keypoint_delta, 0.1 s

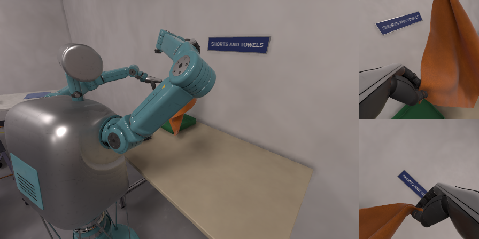R 74 64 846, 44 73 53, 47 -69 55, 2, tips 16 41 122, 16 60 125, 4 57 124. L -115 303 1035, 37 92 -15, -87 29 -40, 0, tips 19 -40 123, 22 -56 125, 5 -51 124. Base. Camera 1438, 1 42 91, 100 -2 0

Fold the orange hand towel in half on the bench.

R524508487498500500494507496t502521490i504479491m500492497 L512491491503501511502500511t500473487i498519492m500506497 B500500500
